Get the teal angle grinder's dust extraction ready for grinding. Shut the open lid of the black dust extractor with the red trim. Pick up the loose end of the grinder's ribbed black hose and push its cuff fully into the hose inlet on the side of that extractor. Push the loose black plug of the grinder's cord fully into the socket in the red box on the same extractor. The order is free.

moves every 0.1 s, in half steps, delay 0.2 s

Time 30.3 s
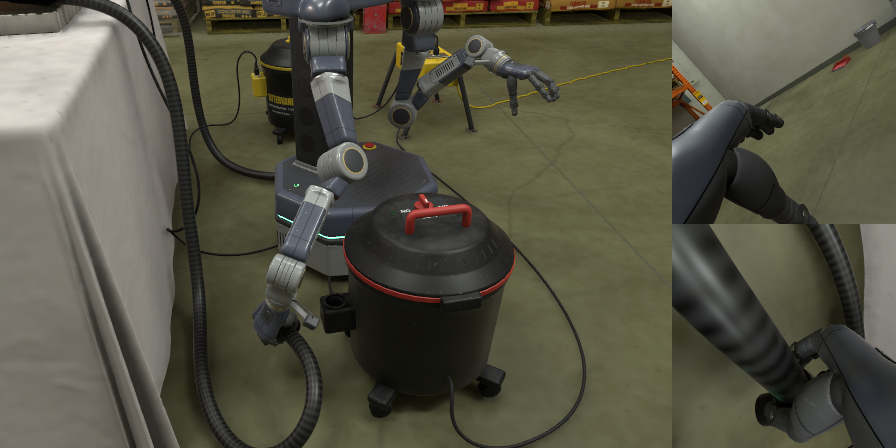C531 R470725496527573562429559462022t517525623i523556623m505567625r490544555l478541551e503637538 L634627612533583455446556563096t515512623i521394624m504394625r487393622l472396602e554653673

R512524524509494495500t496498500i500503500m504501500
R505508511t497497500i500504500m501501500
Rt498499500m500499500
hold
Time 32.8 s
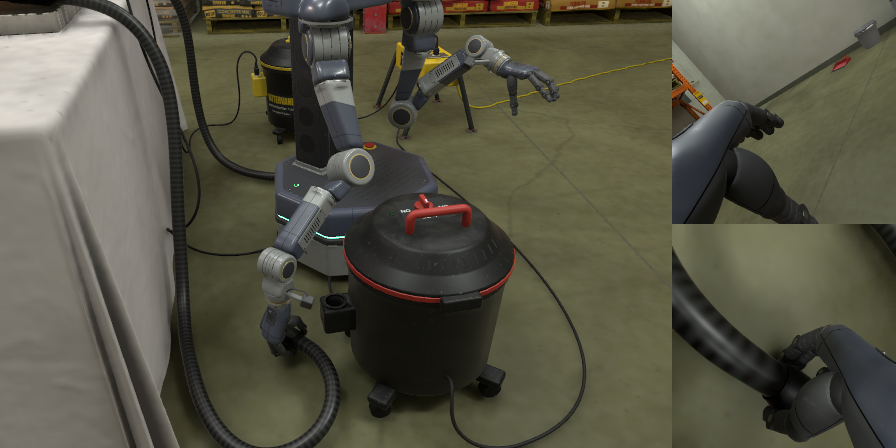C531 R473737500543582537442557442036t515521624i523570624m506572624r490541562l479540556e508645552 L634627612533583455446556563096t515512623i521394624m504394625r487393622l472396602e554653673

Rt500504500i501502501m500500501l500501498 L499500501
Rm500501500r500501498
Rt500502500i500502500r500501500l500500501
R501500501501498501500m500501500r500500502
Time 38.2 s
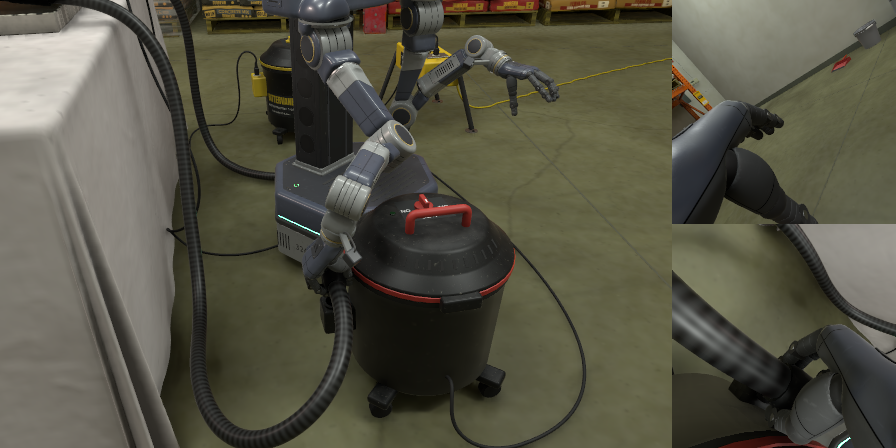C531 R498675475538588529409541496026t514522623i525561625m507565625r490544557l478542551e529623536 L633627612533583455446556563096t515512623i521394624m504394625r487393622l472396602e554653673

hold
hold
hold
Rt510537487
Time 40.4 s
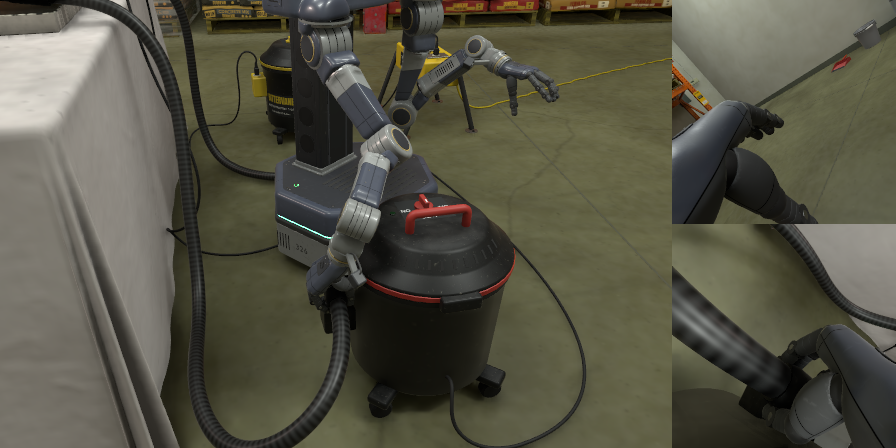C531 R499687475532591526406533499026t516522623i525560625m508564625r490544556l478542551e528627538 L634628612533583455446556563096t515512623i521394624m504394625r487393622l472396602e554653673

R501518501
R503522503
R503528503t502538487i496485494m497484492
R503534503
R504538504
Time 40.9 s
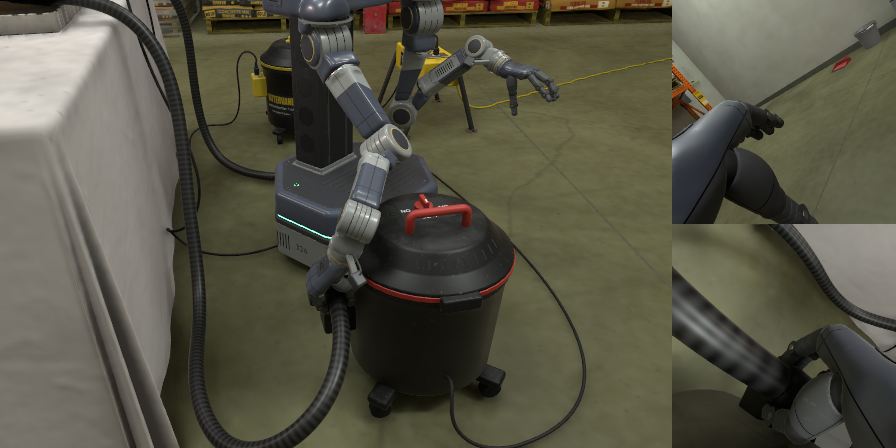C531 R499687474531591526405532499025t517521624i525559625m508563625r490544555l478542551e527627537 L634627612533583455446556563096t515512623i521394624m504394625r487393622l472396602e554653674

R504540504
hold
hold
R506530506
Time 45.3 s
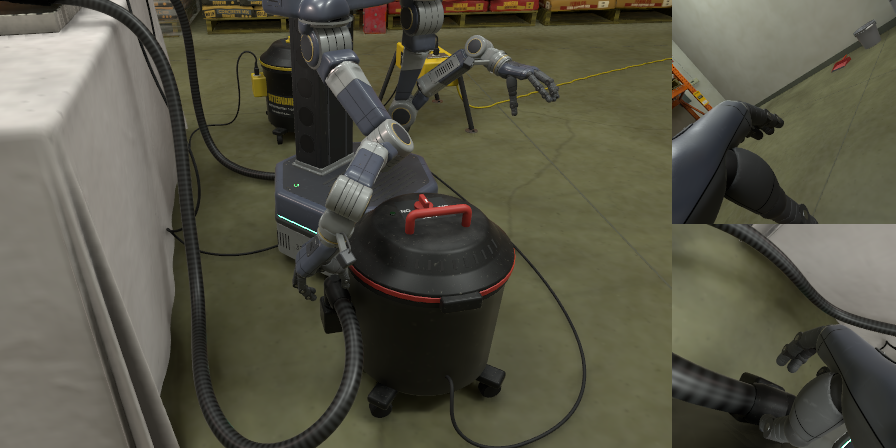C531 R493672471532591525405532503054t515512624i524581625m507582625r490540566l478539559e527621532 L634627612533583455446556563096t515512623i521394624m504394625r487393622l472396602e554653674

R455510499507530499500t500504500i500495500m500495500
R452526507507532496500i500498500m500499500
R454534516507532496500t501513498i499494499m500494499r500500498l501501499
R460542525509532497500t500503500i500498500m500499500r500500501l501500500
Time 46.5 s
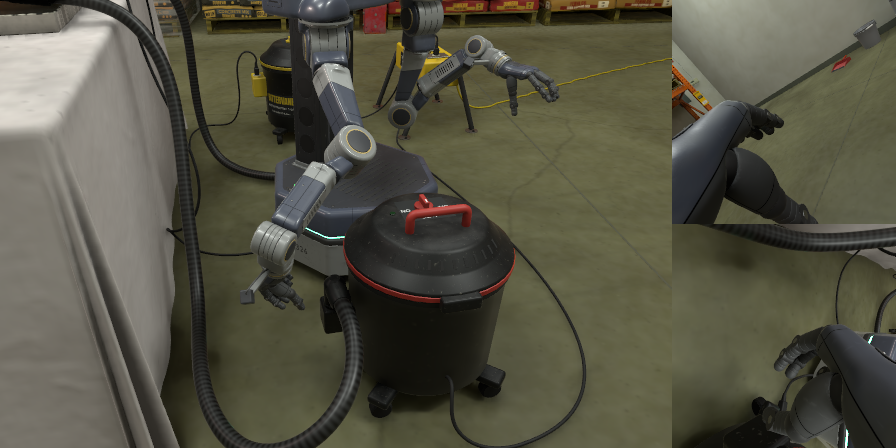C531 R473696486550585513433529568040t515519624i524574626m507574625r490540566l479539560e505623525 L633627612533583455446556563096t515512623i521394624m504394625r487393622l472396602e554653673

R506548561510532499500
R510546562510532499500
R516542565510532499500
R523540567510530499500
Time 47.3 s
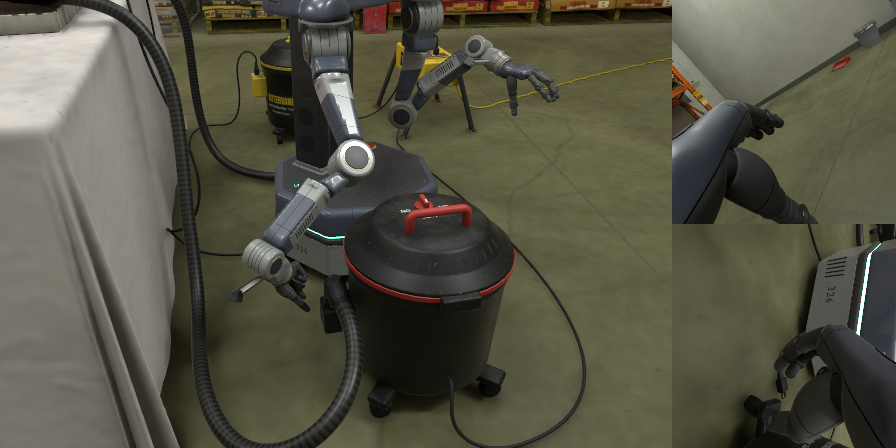C531 R479716514555584499475517595041t515519624i524574626m507574625r490540566l479539560e510635538 L633627612533583455446556563096t515512623i521394624m504394625r487393622l472396602e554653673

R549526569511532500500
R555524566511532500500
R559522565510532499500e542508538
R565520562510532499500e546500534
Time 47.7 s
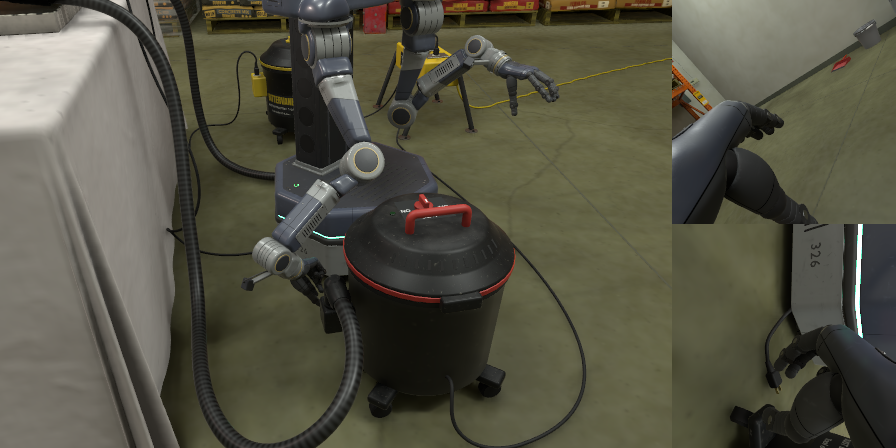C531 R491724530553584491503509600041t515519624i524574626m507574625r490540566l479539560e518639547 L633627612533583455446556563096t515512623i521394624m504394625r487393622l472396602e554653674

R570520555511530500500
R568522548511528500500
R563526537508528500500
R545528521506522500500
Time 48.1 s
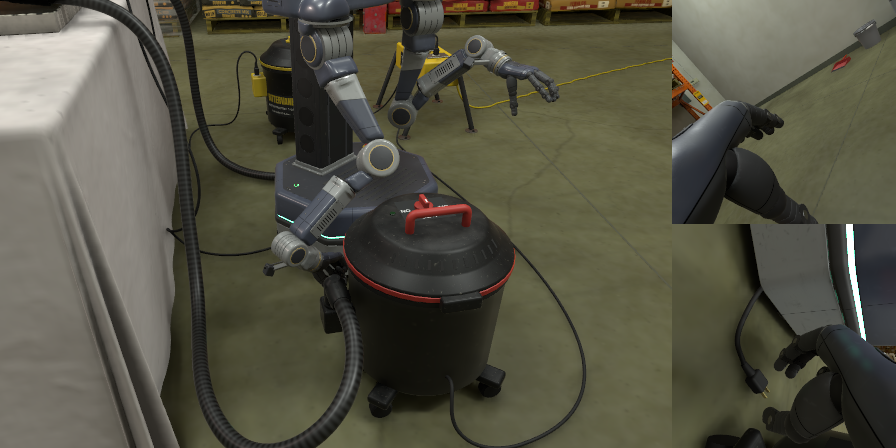C531 R505729543550585485527501596041t515519624i524574626m507574625r490540566l479539560e527639554 L634627612533583455446556563096t515512623i521394624m504394625r487393622l472396602e554653674

R525528509504512499500
R511518503503506497500
hold
hold
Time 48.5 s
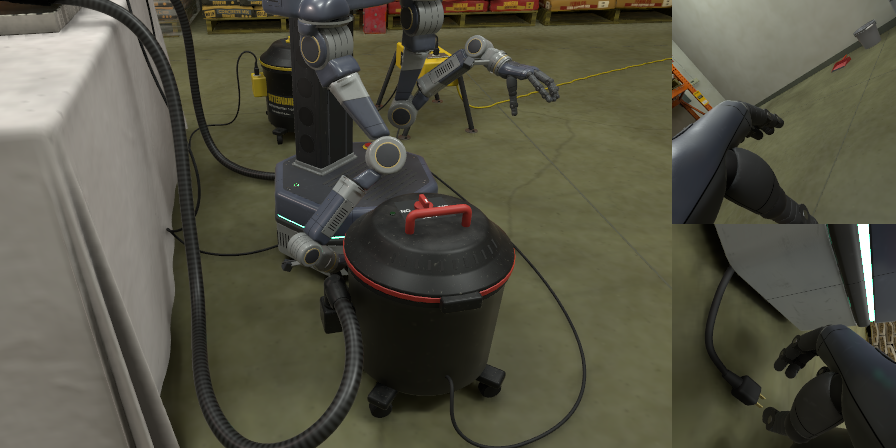C531 R512735546548586482538498593041t515519624i524574626m507574625r490540566l479539560e528639555 L634627612533583455446556563096t515512623i521394624m504394625r487393622l472396602e554653673

hold
hold
R503514500
R507532499
R509542497
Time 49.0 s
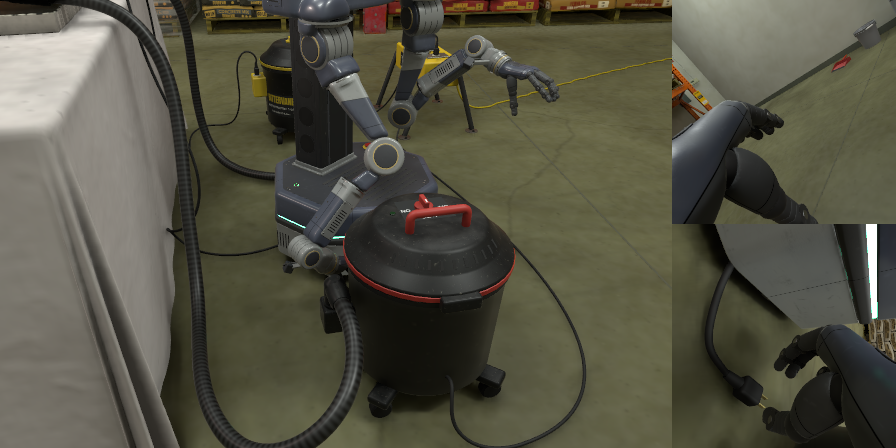C531 R512736545548586482538498592041t515519624i524574626m507574625r490540566l479539560e527639555 L634627612533583455446556563096t515512623i521394624m504394625r487393622l472396602e554653674

R510544496500502500500
R509538497
R506528497
R503514500
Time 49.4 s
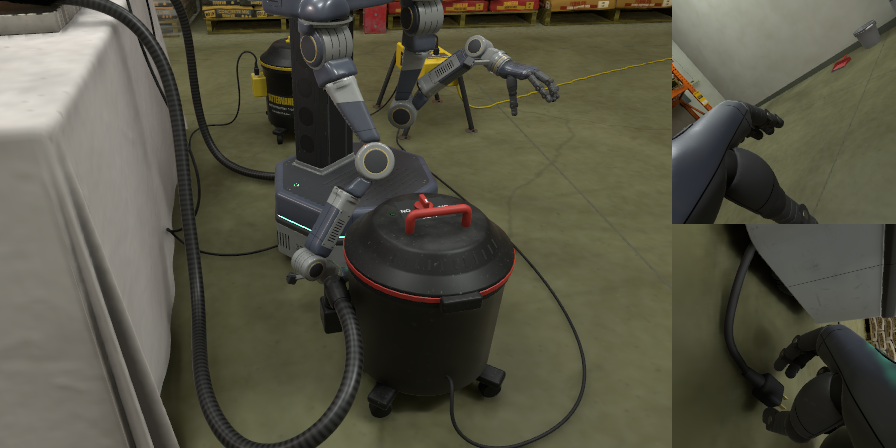C531 R515746545548586482539497592041t515519624i524574626m507574625r490540566l479539560e521643555 L634627612533583455446556563096t515512623i521394624m504394625r487393622l472396602e554653673

hold
hold
Rt500505500i500494500m500496500
Rm500495500
Rt500505500i500493499m500495500
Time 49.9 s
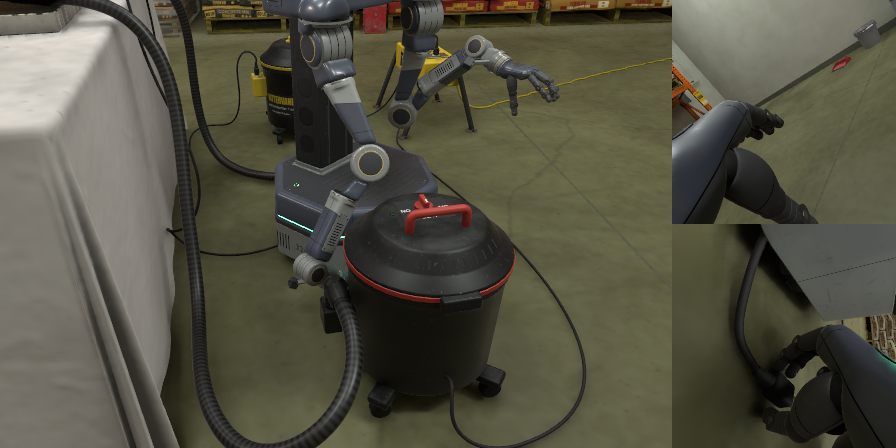C531 R515747545548586482539497592039t515520624i524573626m507574625r490540566l479539560e519643555 L634627612533583455446556563096t515512623i521394624m504394625r487393622l472396602e554653674

Rt500504500i500493499m500495500
Rt500504500i500494500m500495500
Rt500504500m500495500
Rt500499500i499501500m500495500
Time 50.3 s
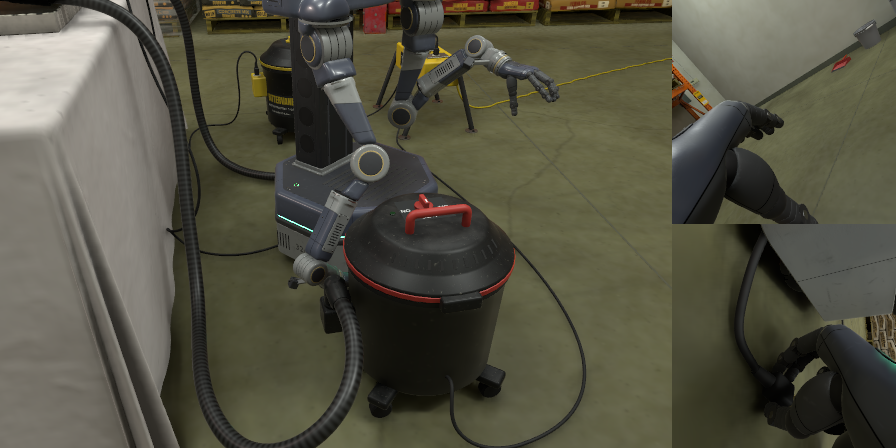C531 R515747545548586482539498592026t515525624i524565625m507567625r490540566l479539560e520643555 L634627612533583455446556563096t515512623i521394624m504394625r487393622l472396602e554653674

Rt500502499i499498499m500499499
Rt502516496i499491497m499493497r500500499l500500499
Rt503529491i498485496m499489495r500500497l500500497
Rt503529491i498486496m499488495l501500497
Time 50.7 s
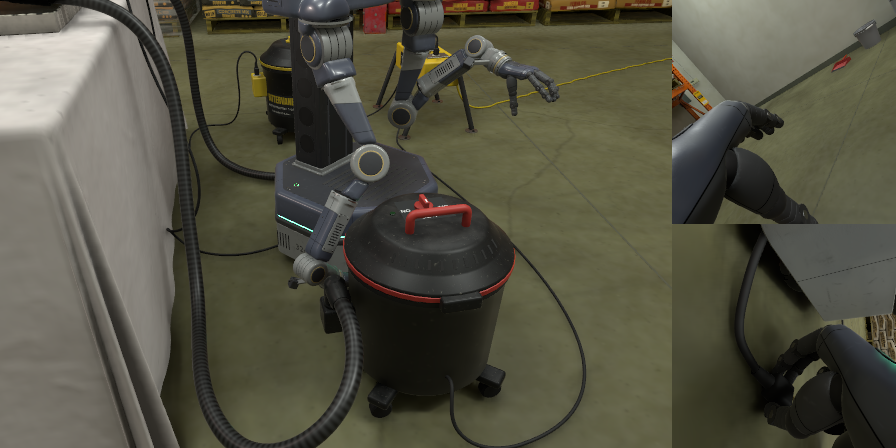C531 R515747545548586482539498592024t515526624i524564625m506565625r490540566l479539559e520643555 L634627612533583455446556563096t515512623i521394624m504394625r487393622l472396602e554653674

Rt503528490i498485495m500488495r500500497
Rm500487495r500500497l501501498
Rt503527490l500500498
Rr500500497l500500498
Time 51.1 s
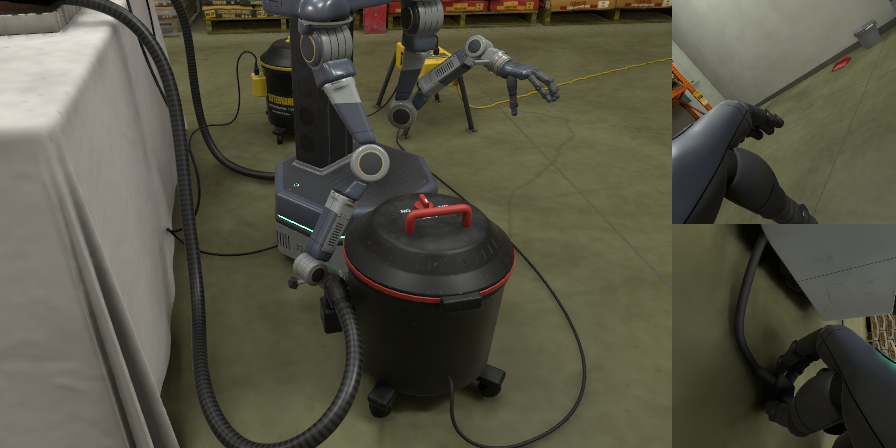C531 R515747545548586482539498592021t515527624i524563625m507564625r490540562l479540556e520643555 L634627612533583455446556563096t515512623i521394624m504394625r487393622l472396602e554653674

Rr500500497l500500498
hold
R499500499r500501498l500501498
hold
R499500499t503529489i497484494m499486494l500501498
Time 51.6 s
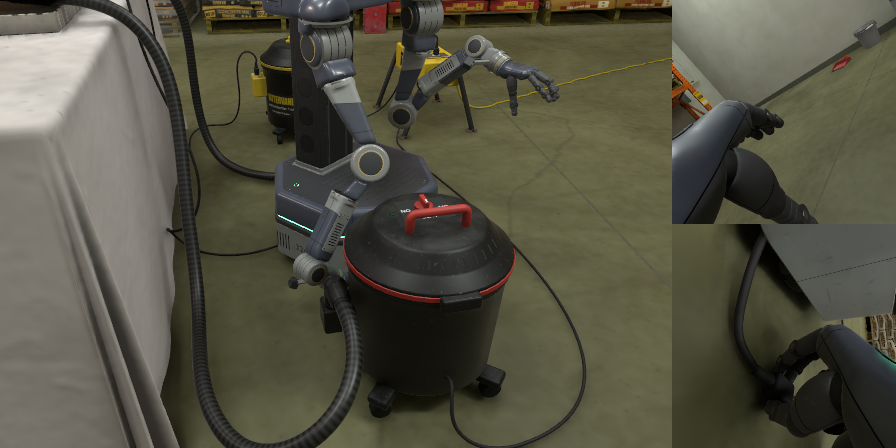C531 R515747545548586482539497592021t515528624i524563626m507564625r491540558l479540553e519643555 L634627612533583455446556563096t515512623i521394624m504394625r487393622l472396602e554653674

Rt504532487i497482493m498484493r499501499
Rt504535485i497480493m498483492l500501499
Rt503529489i497484494m499486494r499501499l500501499
R499490499497504500500r500501499
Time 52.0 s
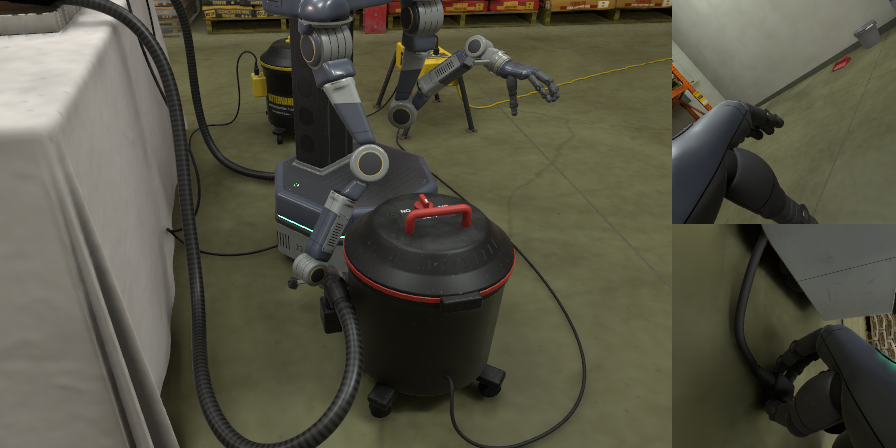C531 R515747544548586482539497592021t515528624i524563625m506564625r490541557l478541551e519643555 L634627612533583455446556563096t515512623i521394624m504394625r487393622l472396602e554653674

R497470497493512498500t504532487i497482493m499485493
R496450493490520496500t503527491i498485495m499487495r500502499
R492440489489526494500
R488438481489530494500t504531488i497483494m500486494
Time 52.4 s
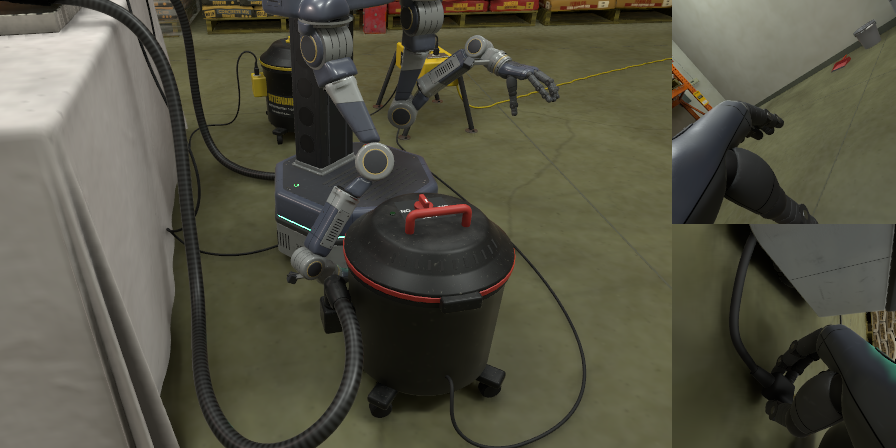C531 R514741543547584474547501588021t515527624i524563625m506564625r490542556l478542551e525641555 L634627612533583455446556563096t515512623i521394624m504394625r487393622l472396602e554653674

R482438473489532494500t504534486i497481493m499484493
R479440467489534494500t505538483i496479492m499483492e506474463
R475442463487534495500
R471442458487532495500i497479491
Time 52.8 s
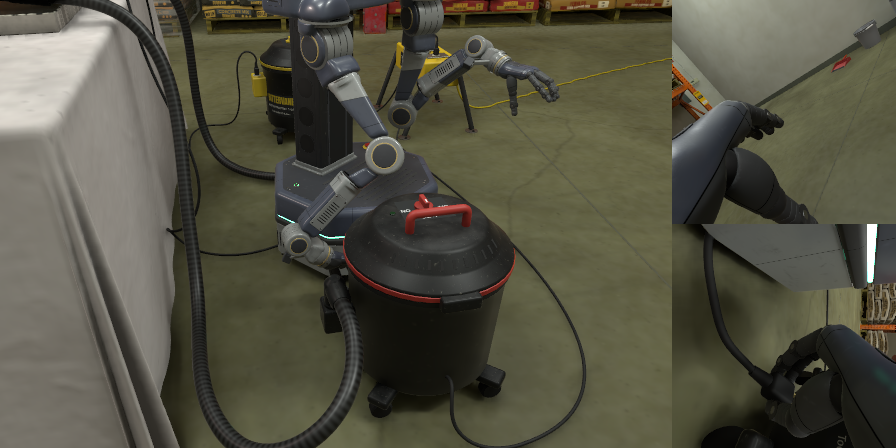C531 R509726536541578453570507571021t515528624i523563626m506564625r490543556l478542551e529635549 L634627612533583455446556563096t515512623i521394624m504394625r487393622l472396602e554653674

R468440455489532497500t504537483
R466442453489534500500
R464442451490534501500
R464442451490532501500
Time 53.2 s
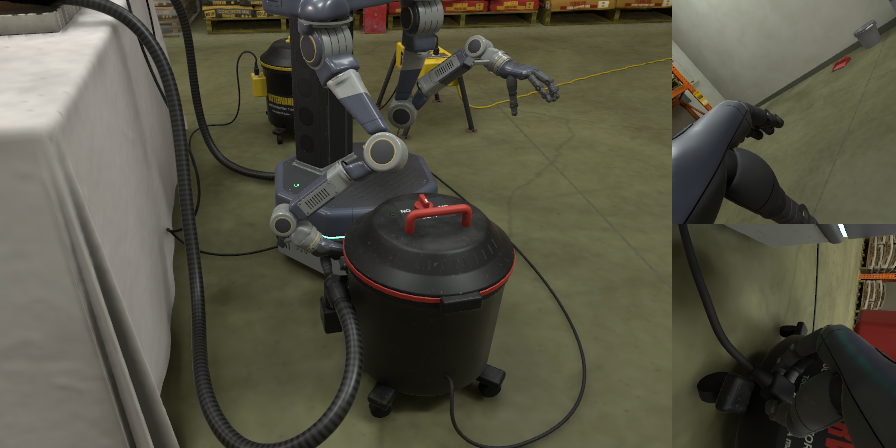C531 R503714526530573439584511553021t515528624i524563626m507564625r490543556l478542551e528629541 L634627612533583455446556563096t515512623i521394624m504394625r487393622l472396602e554653674

R463444450489530503500
R462444448489530505500
R462444448489530505500
R462446448489528505500
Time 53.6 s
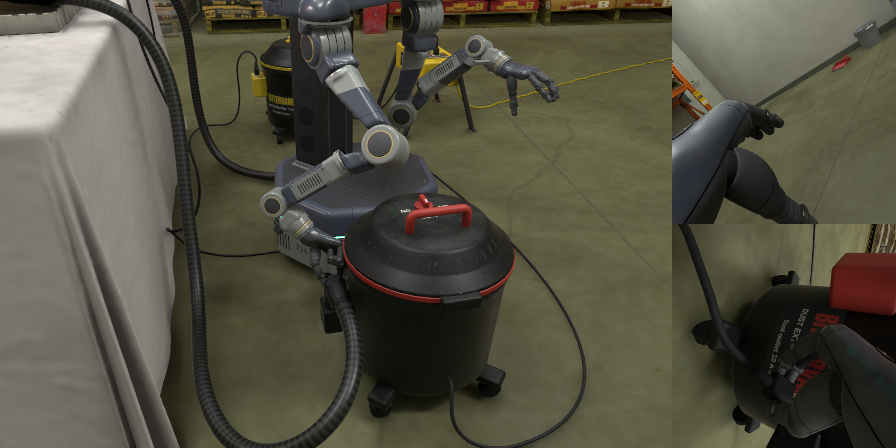C531 R494701515512568428594516531021t515528624i525563625m507564625r490543556l478542551e527622533 L634627612533583455446556563096t515512623i521394624m504394625r487393622l472396602e554653674

R462446448490528507500
R461448451489526508500
R464450454489522508500
R470460463493518507500
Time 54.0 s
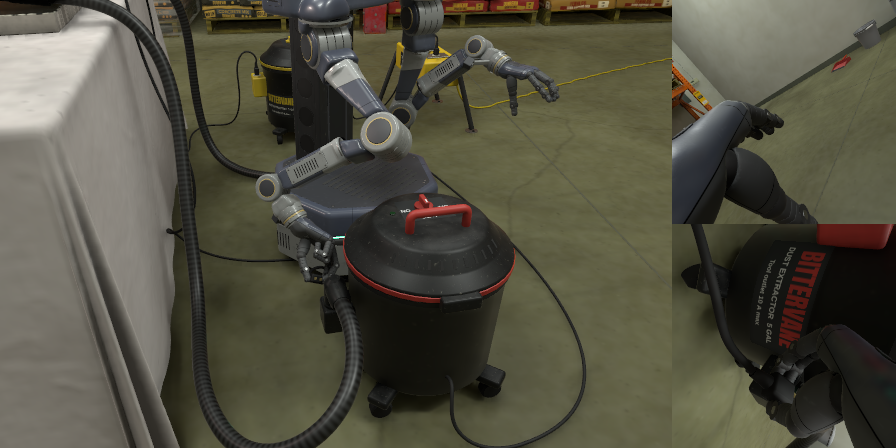C531 R484689503492562422597523508021t514527624i525562625m507564625r490543556l478542551e527612526 L634627612533583455446556563096t515512623i521394624m504394625r487393622l472396602e554653674

R479472476494514506500t507538483
R488484487494508503500
hold
hold
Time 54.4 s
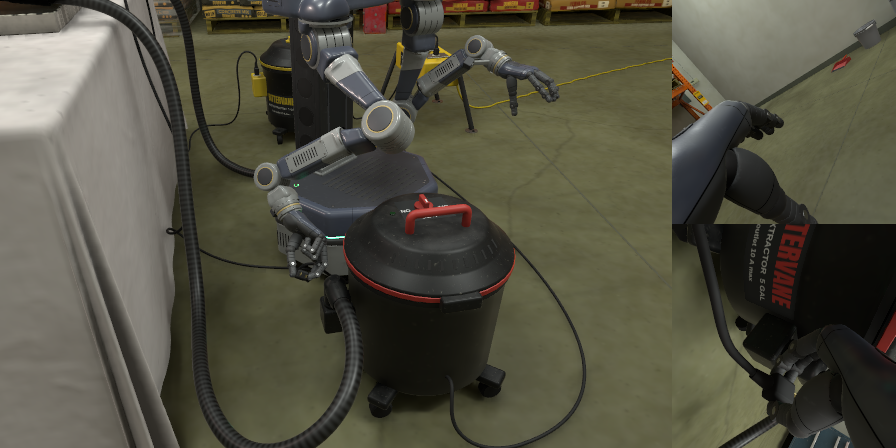C531 R479683497481557420596527497021t514527624i525562625m507564625r490543556l478542551e527607523 L634627612533583455446556563096t515512623i521394624m504394625r487393622l472396602e554653674

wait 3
R501498501
hold
hold
Rt508538483m498483493
hold
R499496499
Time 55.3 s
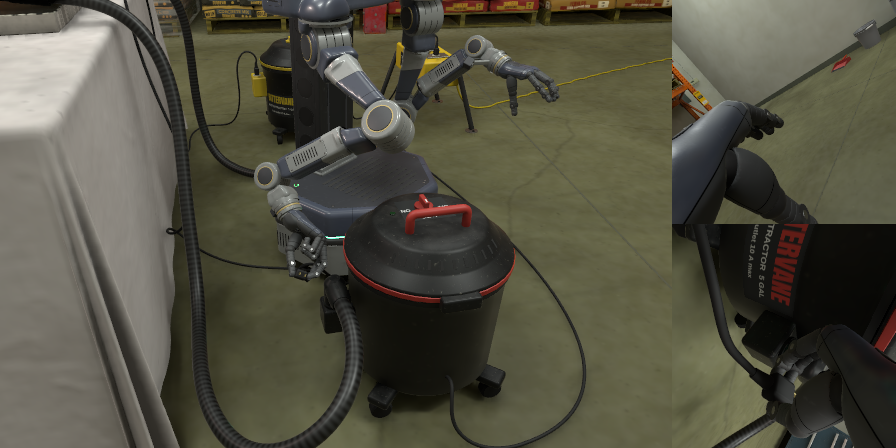C531 R479683497482557420596527497021t514527624i525562625m507564625r490543556l478542551e527607523 L634627612533583455446556563096t515512623i521394624m504394625r487393622l472396602e554653674

R490484487498500504500
R479470476496498510500
R471458461490494515500
R466452453483492519500
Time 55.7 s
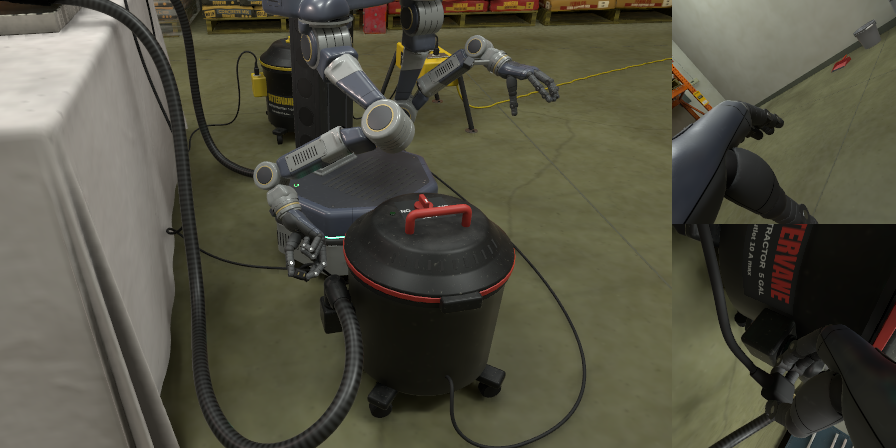C531 R477680495480556419596529497021t515527624i524562625m506564625r490543556l478542551e527606523 L633627612533583455446556563096t515512623i521394624m504394625r487393622l472396602e554653674

R468454453478494524500
R477458458474496525500
R484458466474496525500
R486460471475498526500
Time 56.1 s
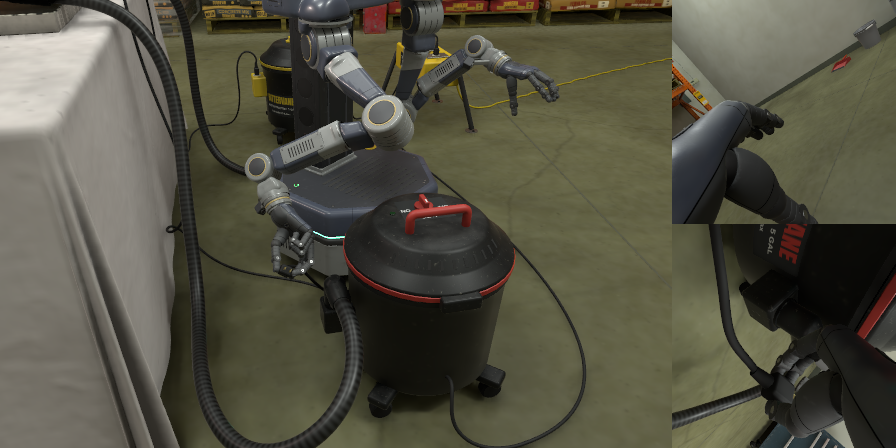C531 R470670484477541412590544497021t515527624i524562625m506563625r490543556l478542551e528604523 L633627612533583455446556563096t515512623i521394624m504394625r487393622l472396602e554653674

R492462477477500528500
R498464480477500528500
R502462484480502528500
R504462490481504529500
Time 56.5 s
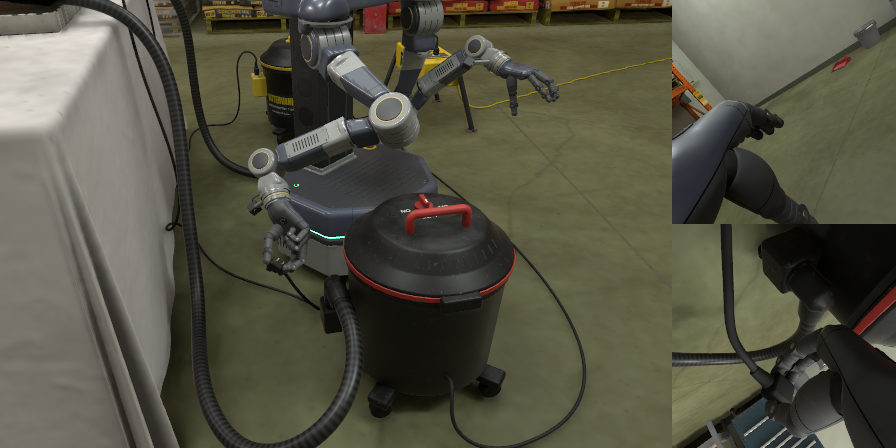C531 R468660477472516405577562487021t516527624i524562625m506563625r490543556l478542551e533603525 L634627612533583455446556563096t515512623i521394624m504394625r487393622l472396602e554653674

R509460495481504529500
R513462496482504531500i496479491m500485493
R516462502487506532500
R518462507489508532500
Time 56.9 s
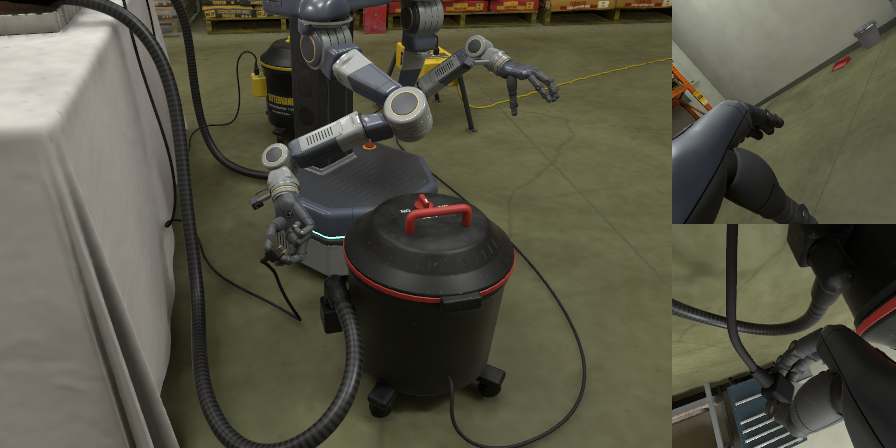C531 R469652475468498405563574477021t516527624i524562625m506563625r490543556l478542551e542601531 L633627612533583455446556563096t515512623i521394624m504394625r487393622l472396602e554653674

R524462513489508532500
R527464516492510532500
R529466519495510532500
R531466523496510534500
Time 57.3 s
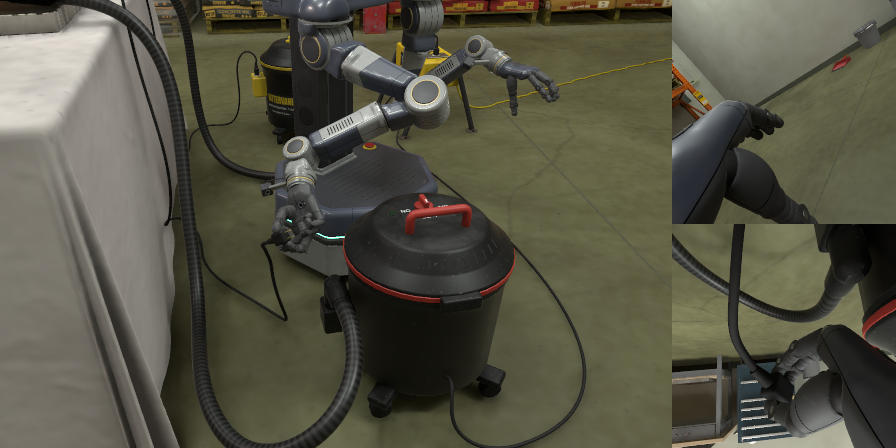C531 R474642478465480408538586467021t516527624i524562625m507563625r490543556l478542551e554597543 L634627612533583455446556563096t515512623i521394624m504394625r487393622l472396602e554653674

R532470528499510534500
R533472532502510534500
R536476535504508533500t504538482m498485494
R537478536505508534500
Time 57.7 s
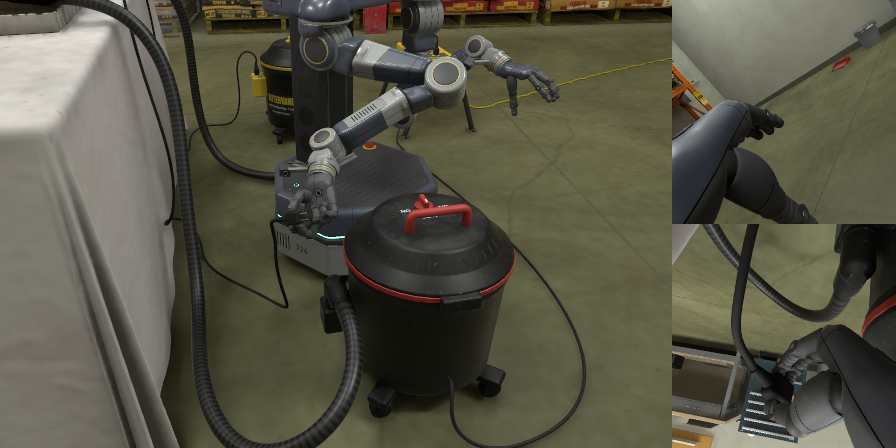C531 R481636483465471411515592464021t517527624i524563625m507563625r490543556l478542551e564592562 L634627612533583455446556563096t515512623i521394624m504394625r487393622l472396602e554653674

R537482539508510534500
R539486540509508533500
R537488542511506534500
R537492545512506533500
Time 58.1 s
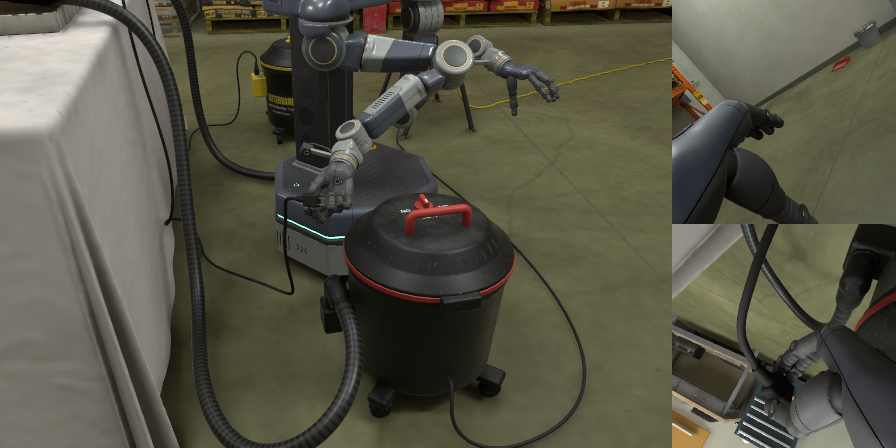C531 R489631491467467411488594469021t517528624i524563625m506563625r490543556l478542551e568591589 L634628612533583455446556563096t515512623i521394624m504394625r487393622l472396602e554653674

R540496545513506531500e406606676
R540498545513506531500t503537483e387600645
R539498546515504533500e405558597
R539502546515504533500e433522566
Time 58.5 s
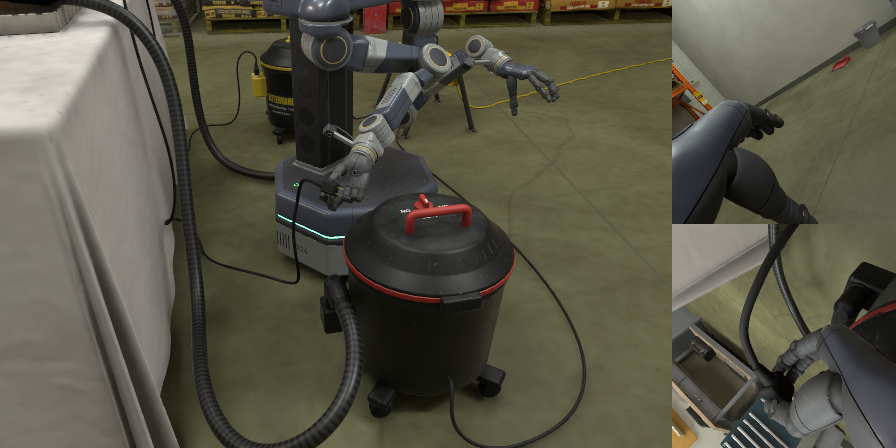C531 R499630501472468409464591479021t517528624i524564625m505563625r490543556l478542551e551609624 L634628612533583455446556563096t515512623i521394624m504394625r487393622l472396602e554653673

R539506546516502531500e451502550
R539506546516500531500e462492542
R537510547516500531500e470486535
R537514547516500531500t502537484e477482528
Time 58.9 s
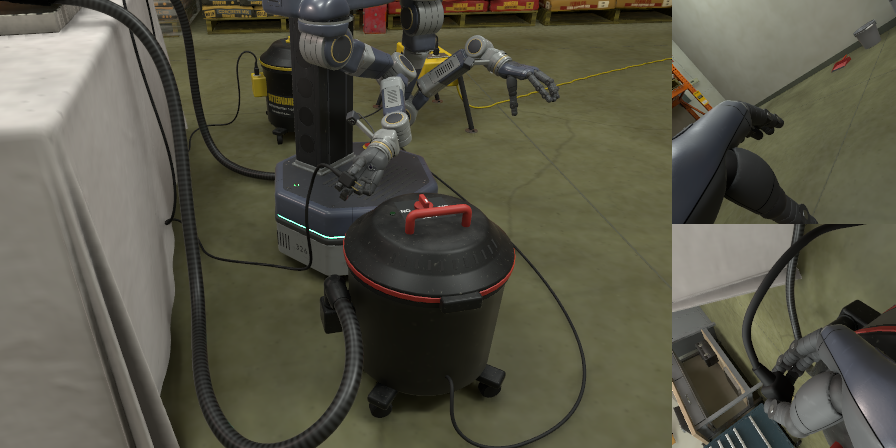C531 R507631512478474406442581491021t517528624i524564625m505563625r490543556l478542551e538610637 L634627612533583455446556563096t515512623i521394624m504394625r487393622l472396602e554653673

R537518547518498530500
R537522547519496529500
R537526547521496530500
R536528546521496530500
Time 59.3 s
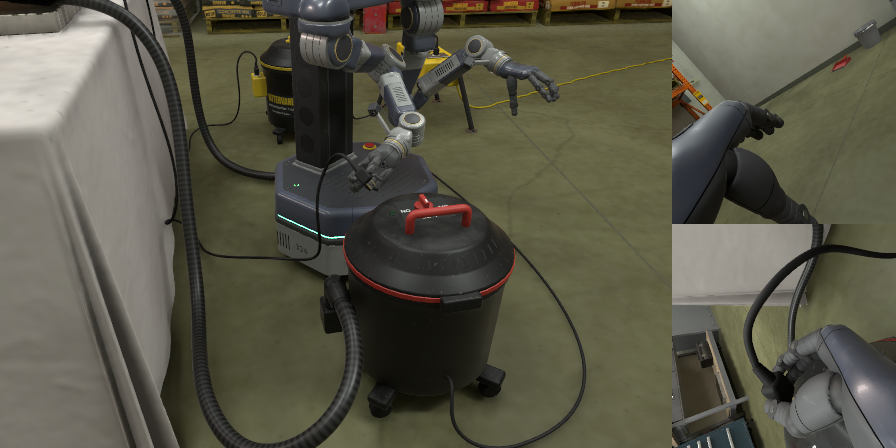C531 R516636523485483403425566500021t516528624i524563625m505563625r490543556l478542551e533606643 L634628612533583455446556563096t515512623i521394624m504394625r487393622l472396602e554653674

R534532545521494527500
R533534543521494527500t501537483m500485493
R533538543521494527500
R532542542521492527500
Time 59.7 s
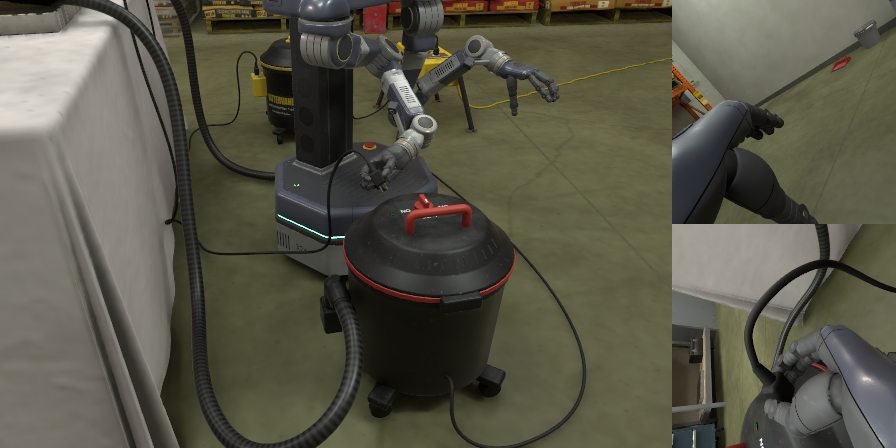C531 R526644534492498400411545507021t516528624i524563625m506563625r490543556l478542551e532601646 L634628612533583455446556563096t515512623i521394624m504394625r487393622l472396602e554653674

R532546539521490527500
R530550535522490526500
R528552526521490524500
R525554520518490524500
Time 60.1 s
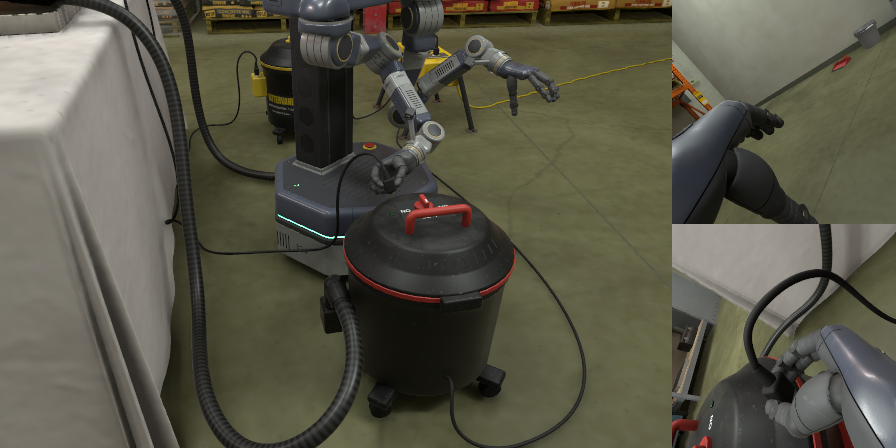C531 R533653542497511401404526506021t515528624i524563625m506564625r490543556l478542551e533600646 L634628612533583455446556563096t515512623i521394624m504394625r487393622l472396602e554653674

R517548509512492521500
R510538499508494514500
R504520496504496507500
R500506497
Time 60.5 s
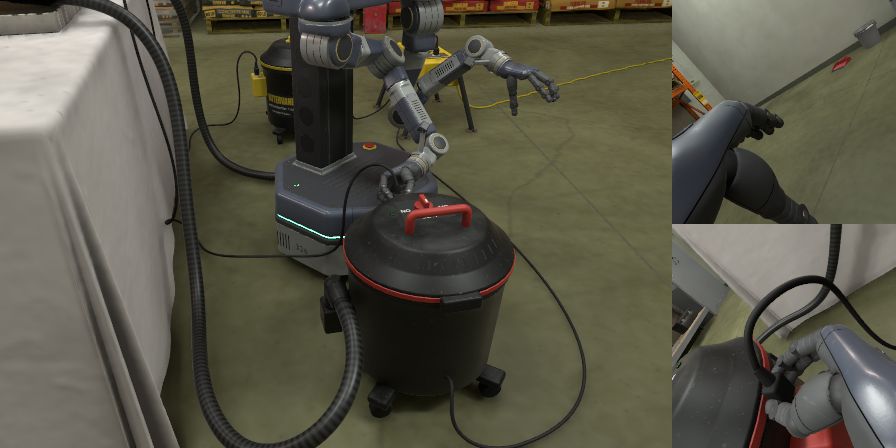C531 R537665546500522402400509502021t515528624i524563625m506564625r490543556l478542551e535605643 L634628612533583455446556563096t515512623i521394624m504394625r487393622l472396602e554653674

hold
hold
R499502499503496503500
R497506497505494509500
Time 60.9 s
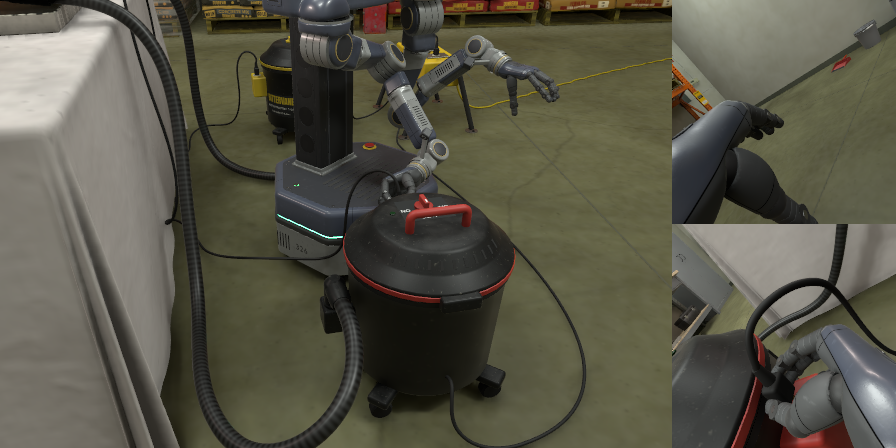C531 R538667545501523403400507500021t515528624i524563625m506564625r490543556l478542551e535606642 L634628612533583455446556563096t515512623i521394624m504394625r487393622l472396602e554653674

R496508496505492511500
R494510494504490513500
R496508496504492510500
R497506497504494507500
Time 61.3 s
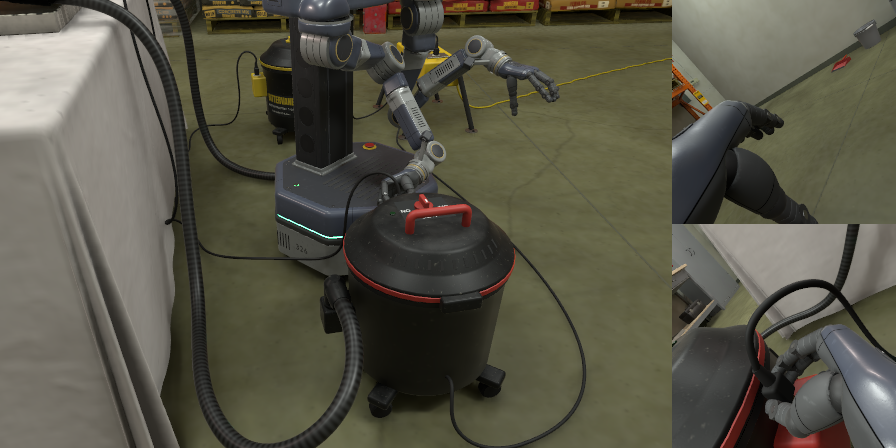C531 R537669544505527404400499495021t515528624i524563625m506564625r490543556l478542551e533607642 L634628612533583455446556563096t515512623i521394624m504394625r487393622l472396602e554653674

hold
R497500500
hold
hold
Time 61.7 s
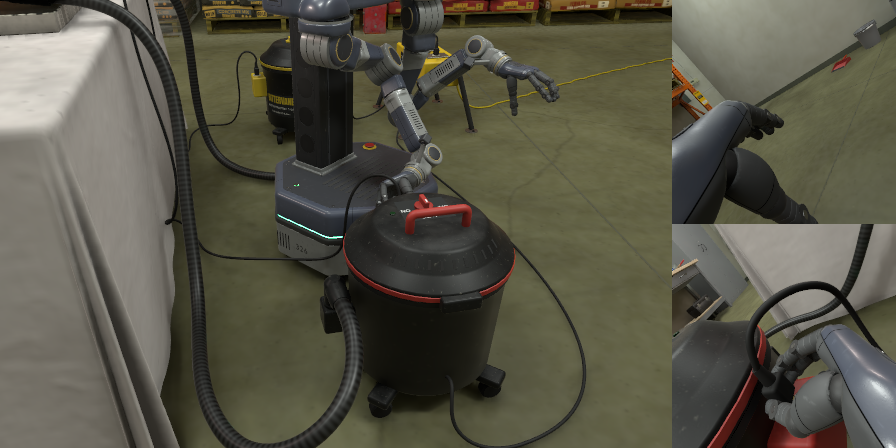C531 R537670544507529404400496492021t515528624i524563625m506564625r490543556l478542551e533607643 L634628612533583455446556563096t515512623i521394624m504394625r487393622l472396602e554653674

hold
hold
Rt501537484i496477491
hold
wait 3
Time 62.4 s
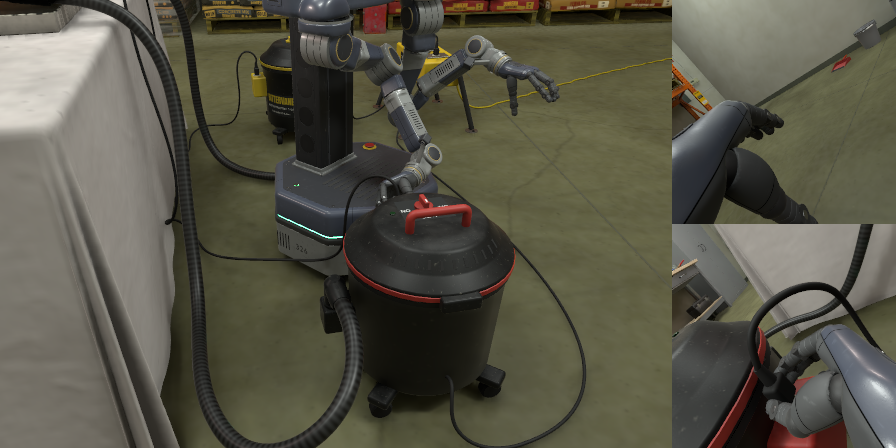C531 R537670544507529404400496492021t514528624i520564625m506563625r490543556l478542551e533607643 L634628612533583455446556563096t515512623i521394624m504394625r487393622l472396602e554653674

R499500499498500507500
R500504500495500513500
R499512501
R497516500
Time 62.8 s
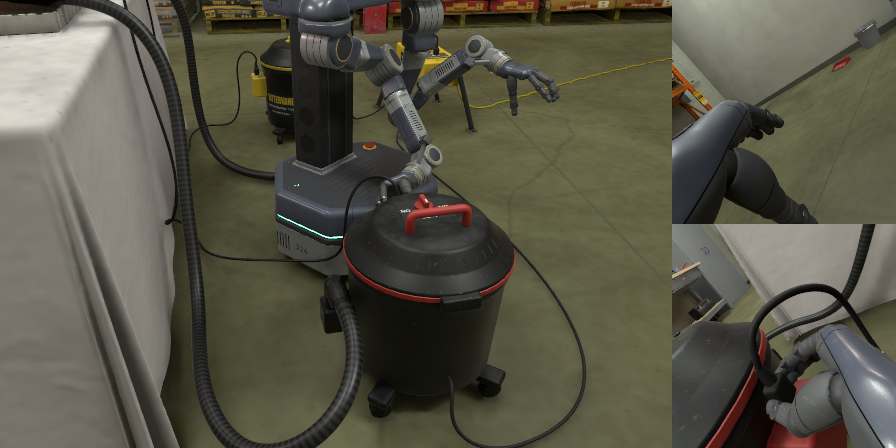C531 R537671544505527404401491492021t514528624i520564625m506563625r490543556l478542551e533609642 L634628612533583455446556563096t515512623i521394624m504394625r487393622l472396602e554653674

R499518499
R500520500t501536484i501478491
R499520501
R499520501
